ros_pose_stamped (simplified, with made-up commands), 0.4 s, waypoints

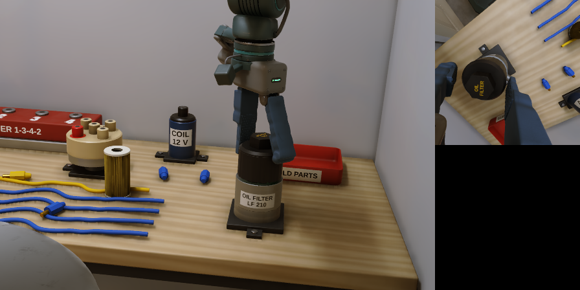R 630 -225 113, -1 0 -100, 76 65 -1, 84. Camera -271 -270 429, 94 10 -33, 12 -99 4
pose: {position: {x: 0.6296, y: -0.2250, z: 0.1129}, orientation: {x: -0.419, y: -0.908, z: 0.001, w: 0.007}}
gripper: {position: 0.0841}

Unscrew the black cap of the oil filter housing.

pose: {position: {x: 0.6376, y: -0.2574, z: 0.1130}, orientation: {x: -0.773, y: -0.635, z: 0.001, w: 0.004}}
